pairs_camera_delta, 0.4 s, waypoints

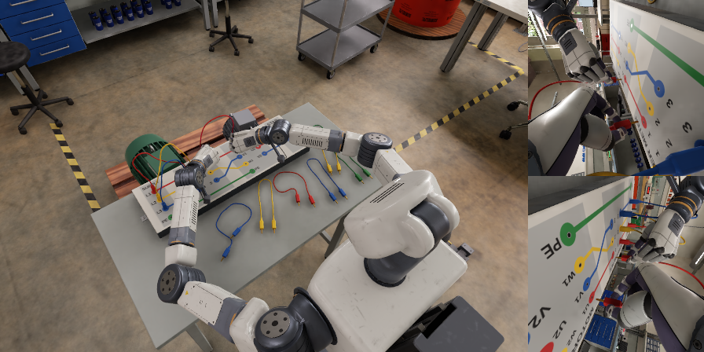R -117 -127 1269, -50 -18 85, -80 46 -37, 2, tips 16 35 124, 16 58 125, 7 45 62, -10 43 56, -22 42 51. L -227 -69 1217, -43 -19 88, -81 52 -28, 1, tips 17 -36 124, 16 -60 125, 7 -45 62, -10 -43 56, -22 -42 50. Base. Camera 1043, 2 -59 -81

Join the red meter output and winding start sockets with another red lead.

R: position x=-2 y=+5 z=+7 rotation rx=-2.0 ry=+1.7 rz=-1.3 grip=-2 thumb thumb_x=+1 thumb_y=+10 thumb_z=-3 index index_x=+2 index_y=-10 index_z=-3 ring ring_x=+0 ring_y=+0 ring_z=+0 little little_x=+1 little_y=+0 little_z=+0 | L: position x=+0 y=+6 z=+4 rotation rx=-2.0 ry=-2.3 rz=+1.6 grip=-1 thumb thumb_x=+0 thumb_y=-9 thumb_z=-3 index index_x=+1 index_y=+10 index_z=-4 middle middle_x=+0 middle_y=+0 middle_z=+0 ring ring_x=+0 ring_y=+0 ring_z=+0 little little_x=+0 little_y=+0 little_z=+0 | base forward=+0 left=+0 turn_left=+0.0
